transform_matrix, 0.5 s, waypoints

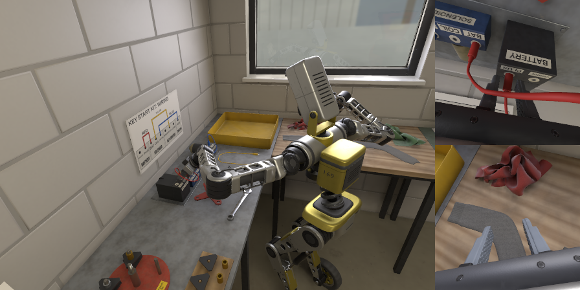R 298 -500 173, 55 -23 -80, -40 -92 0, 50. L 477 468 119, 58 36 -73, -53 85 0, 27. Base. Camera -449 895 839, 71 -51 -49, -61 -79 -8
right matrix: 0.738 -0.397 0.546 0.298 -0.321 -0.918 -0.234 -0.500 0.594 -0.002 -0.805 0.173; gripper: 0.050
left matrix: -0.619 -0.530 0.580 0.477 -0.386 0.848 0.363 0.468 -0.684 0.001 -0.729 0.119; gripper: 0.027
base: 0.000 0.000 0.000

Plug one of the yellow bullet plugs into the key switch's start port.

right matrix: 0.738 -0.396 0.546 0.298 -0.320 -0.918 -0.234 -0.500 0.593 -0.002 -0.805 0.172
left matrix: -0.618 -0.530 0.580 0.466 -0.387 0.848 0.363 0.462 -0.684 0.000 -0.729 0.130; gripper: 0.023
